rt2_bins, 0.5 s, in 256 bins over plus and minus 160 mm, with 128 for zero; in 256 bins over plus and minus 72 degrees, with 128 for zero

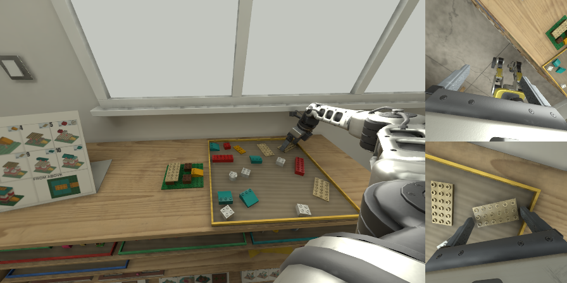R 390 -694 28, 26 0 -97, -1 -100 0, 102. L 338 221 397, 0 0 -100, 0 -100 0, 110. Base. Head -33 35. Camera 114 -48 457, 69 -45 -57, -54 -84 0

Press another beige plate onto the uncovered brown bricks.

0 128 128 123 128 128 128 112 128 128 128 128 128 128 0 128 128 128 128 128
